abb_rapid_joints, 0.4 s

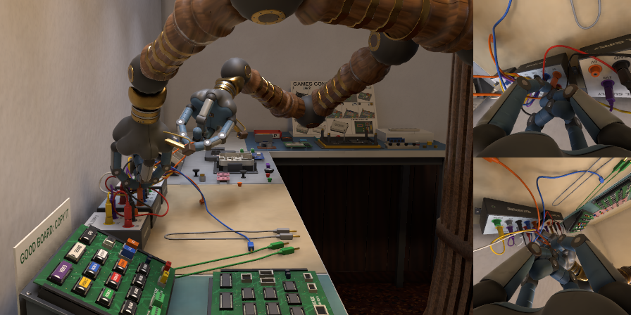R joints 75 61 -87 133 75 -57 -26, 605 -120 176, 41 70 -59, 0 64 77, 0, tips 0 21 145, 9 0 173, 0 -24 104, -9 0 173. L joints 29 99 -108 98 99 -45 -5, 725 -42 98, 14 -41 -90, -30 85 -43, 0, tips 0 -20 150, 12 -4 173, 0 25 106, -9 -4 173. Torso joints 299. Base. Camera 580 1175 383, -6 -98 -18, -100 6 0
T_ROB_R: MoveAbsJ [74.8,60.6,-87.5,133.0,74.9,-57.4,-26.0], vmax, fine, tool0;
T_ROB_R: g_MoveTo 0.0;
T_ROB_R: Set_thumb [0.0,21.4,144.9];
T_ROB_R: Set_index [9.4,-0.3,173.2];
T_ROB_R: Set_middle [0.0,-23.7,103.7];
T_ROB_R: Set_ring [-9.2,-0.2,173.4];
T_ROB_L: MoveAbsJ [28.6,99.1,-107.9,98.0,99.1,-45.4,-4.8], vmax, fine, tool0;
T_ROB_L: g_MoveTo 0.0;
T_ROB_L: Set_thumb [0.0,-19.7,150.4];
T_ROB_L: Set_index [11.6,-3.9,173.4];
T_ROB_L: Set_middle [0.0,24.6,106.3];
T_ROB_L: Set_ring [-8.8,-4.0,172.6];
Set_torso [298.8];
Set_base [0.0,0.0,0.0];

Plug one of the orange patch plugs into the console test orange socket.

T_ROB_R: MoveAbsJ [75.1,60.6,-87.6,133.4,74.8,-57.4,-25.9], vmax, fine, tool0;
T_ROB_R: Set_thumb [0.0,26.5,138.7];
T_ROB_R: Set_index [1.7,0.0,168.3];
T_ROB_R: Set_middle [0.0,-24.3,108.2];
T_ROB_R: Set_ring [-1.3,0.1,168.4];
T_ROB_L: MoveAbsJ [28.2,99.5,-108.2,98.1,98.8,-45.7,-3.9], vmax, fine, tool0;
T_ROB_L: Set_thumb [0.0,-25.8,140.6];
T_ROB_L: Set_index [-8.4,-1.9,160.4];
T_ROB_L: Set_middle [0.0,25.4,113.6];
T_ROB_L: Set_ring [9.2,-1.0,160.6];
Set_torso [299.8];
Set_base [0.1,-0.1,0.0];
